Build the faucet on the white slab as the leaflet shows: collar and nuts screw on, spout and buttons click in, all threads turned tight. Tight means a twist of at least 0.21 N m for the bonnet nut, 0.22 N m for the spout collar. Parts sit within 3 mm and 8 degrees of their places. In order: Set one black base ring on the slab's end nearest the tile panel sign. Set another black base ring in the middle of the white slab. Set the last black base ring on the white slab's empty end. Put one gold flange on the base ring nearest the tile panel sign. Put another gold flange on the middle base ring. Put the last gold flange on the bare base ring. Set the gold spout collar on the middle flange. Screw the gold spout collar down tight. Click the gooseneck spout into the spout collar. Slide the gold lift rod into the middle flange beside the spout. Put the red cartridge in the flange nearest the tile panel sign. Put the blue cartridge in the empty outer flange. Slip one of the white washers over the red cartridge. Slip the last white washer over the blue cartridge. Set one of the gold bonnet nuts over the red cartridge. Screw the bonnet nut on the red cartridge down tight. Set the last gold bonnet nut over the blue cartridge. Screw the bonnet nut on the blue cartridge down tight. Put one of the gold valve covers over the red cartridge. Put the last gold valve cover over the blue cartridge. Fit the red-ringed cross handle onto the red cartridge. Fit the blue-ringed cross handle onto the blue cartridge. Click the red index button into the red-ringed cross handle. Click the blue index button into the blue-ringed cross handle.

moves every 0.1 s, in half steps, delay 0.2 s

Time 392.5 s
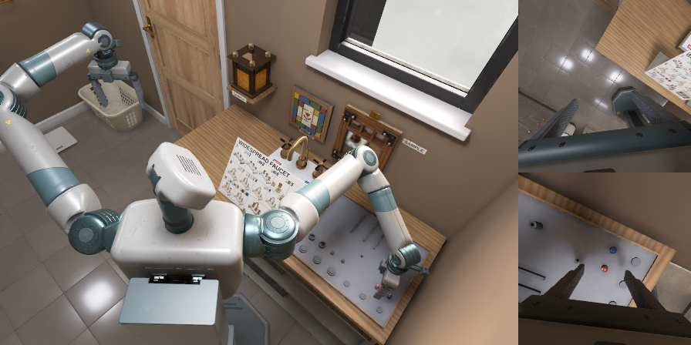C551 R626811361500600500455499411096e590705427 L378696486500600500600500499128e328643418

hold
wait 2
R498510499501502498460
R498520499501502498460
R499528497500502500460
R499528497500500500467
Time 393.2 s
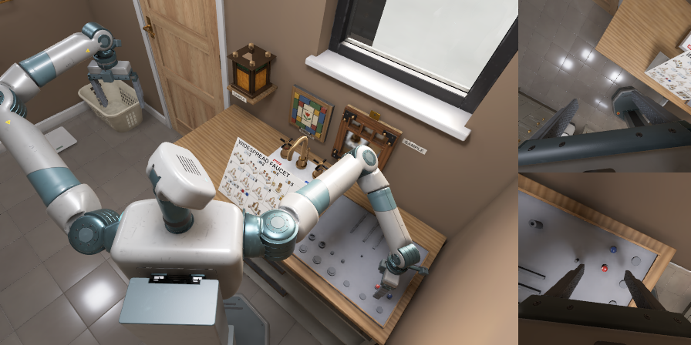C551 R626811361500600500455500411094e590705427 L378696486500600500600500499128e328643418

R499520497
hold
hold
hold
hold
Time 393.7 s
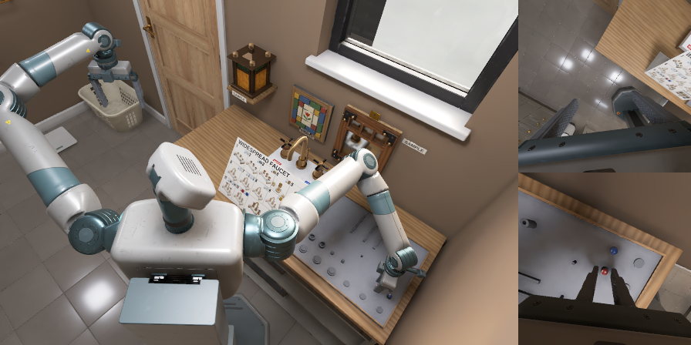C551 R626816361500600500454500411030e591708426 L378696486500600500600500499128e328643418

R498498499502500501470
hold
hold
hold
R498484499
R496460502
